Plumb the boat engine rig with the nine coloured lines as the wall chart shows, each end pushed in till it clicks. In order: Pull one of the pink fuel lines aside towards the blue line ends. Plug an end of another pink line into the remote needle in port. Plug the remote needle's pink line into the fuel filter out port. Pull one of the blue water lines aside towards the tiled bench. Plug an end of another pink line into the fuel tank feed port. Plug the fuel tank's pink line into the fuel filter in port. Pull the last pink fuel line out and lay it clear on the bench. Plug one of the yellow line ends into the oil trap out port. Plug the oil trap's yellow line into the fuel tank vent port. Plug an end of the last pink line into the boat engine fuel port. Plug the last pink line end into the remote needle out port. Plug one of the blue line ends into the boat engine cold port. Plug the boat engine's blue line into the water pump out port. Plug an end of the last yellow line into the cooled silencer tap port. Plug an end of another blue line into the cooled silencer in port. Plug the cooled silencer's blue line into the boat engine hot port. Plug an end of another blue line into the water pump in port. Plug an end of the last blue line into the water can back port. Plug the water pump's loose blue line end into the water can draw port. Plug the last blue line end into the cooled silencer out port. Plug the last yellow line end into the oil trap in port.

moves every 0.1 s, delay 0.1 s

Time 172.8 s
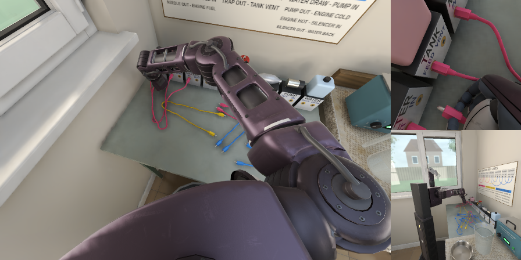C562 R454621384449556565561577482001t515530590i515549591m505538553r492536546l482535542e512555327 E481562

Rt501510495
hold
R501500504m500500501
R502502512
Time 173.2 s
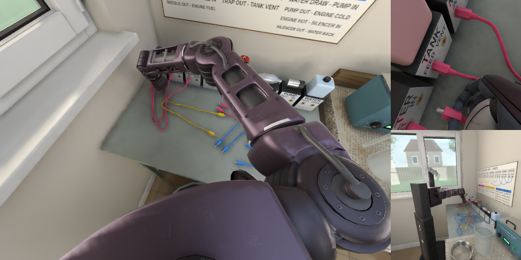C562 R454621384449557565561577482002t514530590i517549592m505538552r492536546l482535542e512555327 E481562

R502503517
R503501516t502512494i500488494
R504499511500500500500t503514492i501486492
R505496507t503516490i501484490
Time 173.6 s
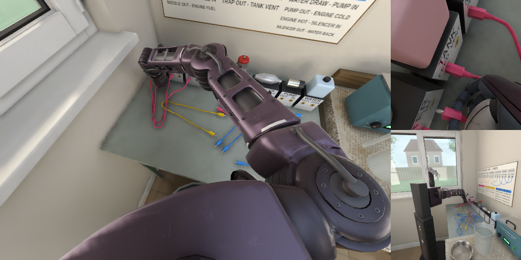C562 R455622391449557564561577481001t514530590i517549592m505538553r492536546l482535542e509558326 E481562

R504496505499501500500t503518489i502483489
R504497505498502501500t504520487i504481487
R504497506t505522485i504480485
R504497507498501501500t506521486
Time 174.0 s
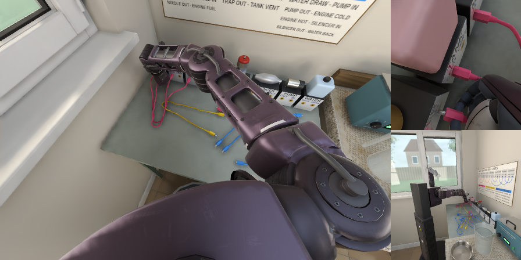C562 R455621392450558564561577479001t511530590i516549591m505538553r492536546l482535542e508558326 E481562

R505498510i504480486
R506499512499501500500
R505499510501501499500
R504499506503502499500
